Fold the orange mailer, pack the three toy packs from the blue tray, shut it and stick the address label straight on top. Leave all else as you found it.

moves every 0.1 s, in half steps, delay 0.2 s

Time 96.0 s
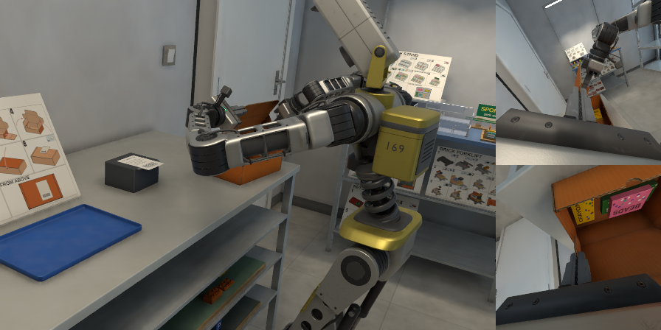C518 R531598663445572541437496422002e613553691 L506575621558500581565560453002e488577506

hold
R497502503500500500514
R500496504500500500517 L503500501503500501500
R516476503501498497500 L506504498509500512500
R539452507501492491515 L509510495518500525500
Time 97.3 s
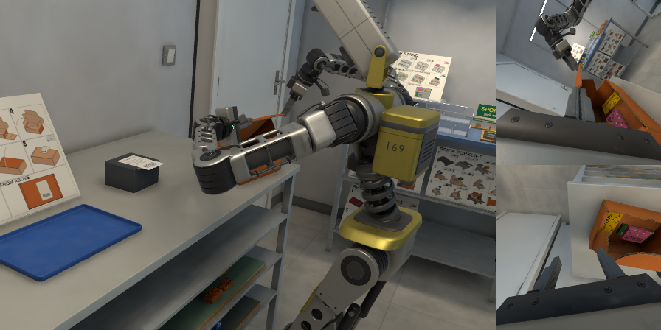C518 R543582674467591524488521403083e627544690 L512584617558500581513599490002e493588502

R475494473501444470500 L505534496535500549500
R468498465500442470503 L503532497535500549500
R453510443500446477500 L502532499534500549500
R439522418500452483500 L500534500534500551500
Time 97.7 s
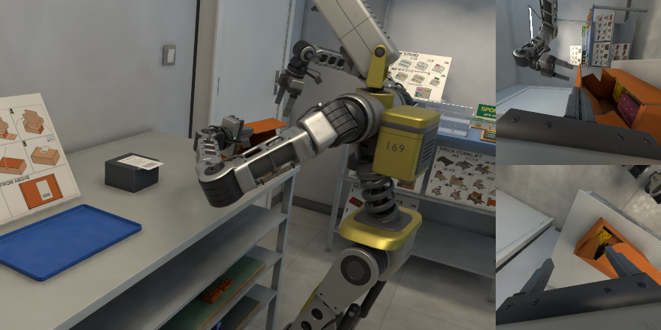C518 R539581670479597515528520406100e618541689 L513590616559500581482597513002e496593501

R432530404499458485500 L498534501536500551500
R429532401498460488500e393496459 L496530501535500549500
R429532401498462488500 L495528504535500547500
R429534403496464491493 L493526505532500546500e512518508
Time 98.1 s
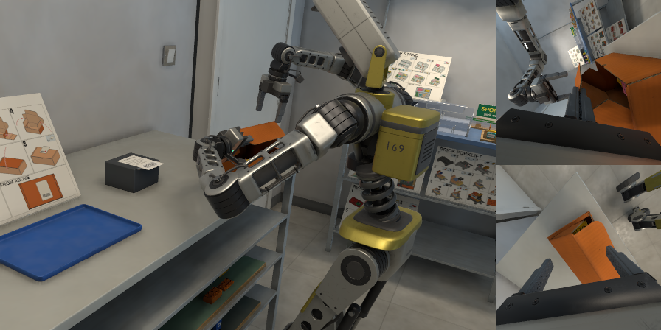C518 R524587649490599508564513424100e591539682 L513598616559500581446574539002e501601503

R438550414497470493500 L495520504527500537500
R452562435499478496495 L497514503518498525500
R472556459 L498506501
R487540482 L498502501
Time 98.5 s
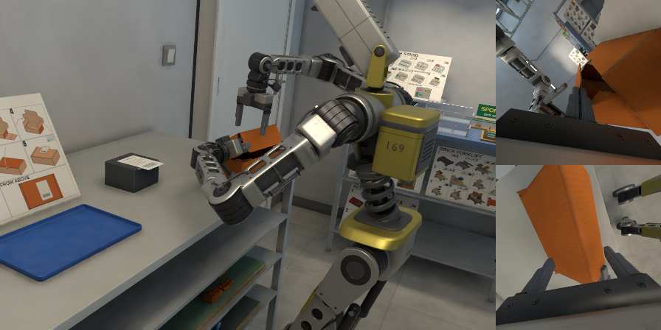C518 R511597631495600505580507441088e572543670 L512602617559500581429549551002e503605504

R496520495 L500500500501500502500
R498506501498500501500
hold
R500500500
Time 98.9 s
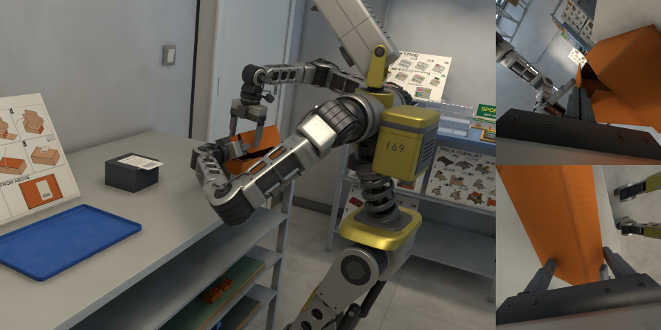C518 R509602628495600504581507442088e569546669 L512602617559500581429547552002e503605504

L500500500501500502511
L502498499
L502498493
L484498470
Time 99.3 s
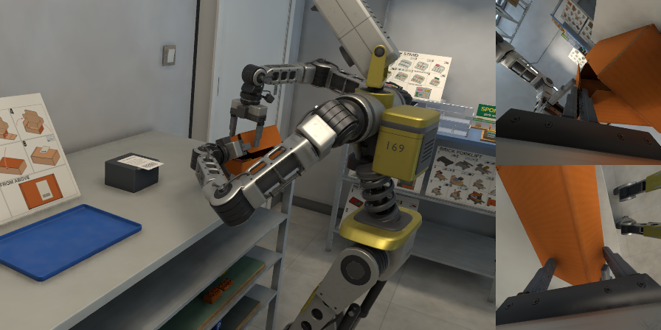C518 R509602628495600503581506442088e570546669 L512602617559500581428547552013e503605504

L460500451495500498500
L435506463479500489500
L420512492461498481500
L420516519448494477500
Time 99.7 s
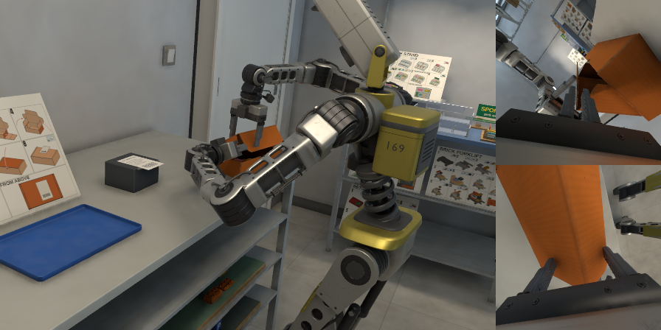C518 R509602628495600504581506442088e570546669 L504603610558504581430553548013e502601500

L424518537443492474500
L427518545441488475500
L428518546441484475500
L427518545444482476500
